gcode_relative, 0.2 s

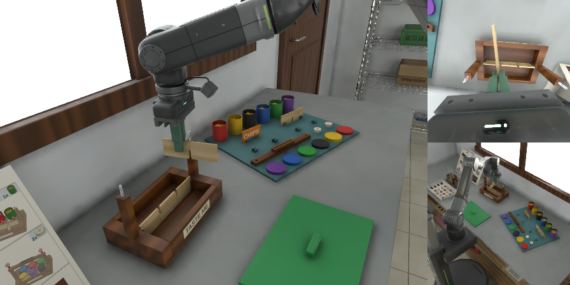R 696 238 198, 0 -1 -100, -24 97 -1, 3. Base. Camera 292 687 526, 50 -72 -48, -84 -54 -5

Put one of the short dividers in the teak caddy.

G91 G1 X22.4 Y44.6 Z-22.5 A0.0 B0.0 C-5.0 S0.0
